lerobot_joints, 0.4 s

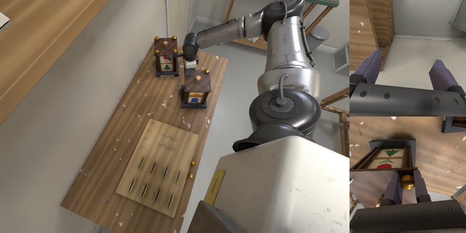R joints 57 85 -88 99 82 -60 160, 369 -559 218, 0 0 -100, 58 -82 0, 25. L joints 75 101 -101 123 78 -66 23, 279 518 287, 0 0 -100, 0 100 0, 94. Torso joints 614. Base. Head -62 68. Camera 186 -50 857, 17 -33 -93, -89 -46 0
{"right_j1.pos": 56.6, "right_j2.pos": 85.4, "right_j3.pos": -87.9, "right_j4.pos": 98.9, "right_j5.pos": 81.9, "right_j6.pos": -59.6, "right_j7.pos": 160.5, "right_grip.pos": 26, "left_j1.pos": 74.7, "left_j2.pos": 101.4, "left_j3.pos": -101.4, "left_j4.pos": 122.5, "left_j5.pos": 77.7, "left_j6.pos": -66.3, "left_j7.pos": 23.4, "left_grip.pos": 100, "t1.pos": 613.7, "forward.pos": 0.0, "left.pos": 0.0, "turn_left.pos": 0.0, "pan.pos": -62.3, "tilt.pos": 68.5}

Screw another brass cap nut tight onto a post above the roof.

{"right_j1.pos": 55.5, "right_j2.pos": 85.4, "right_j3.pos": -86.7, "right_j4.pos": 98.9, "right_j5.pos": 81.8, "right_j6.pos": -59.8, "right_j7.pos": 126.7, "right_grip.pos": 42, "left_j1.pos": 74.7, "left_j2.pos": 101.4, "left_j3.pos": -101.4, "left_j4.pos": 122.5, "left_j5.pos": 77.7, "left_j6.pos": -66.3, "left_j7.pos": 23.4, "left_grip.pos": 100, "t1.pos": 613.7, "forward.pos": -0.1, "left.pos": -0.1, "turn_left.pos": 0.0, "pan.pos": -62.3, "tilt.pos": 68.5}
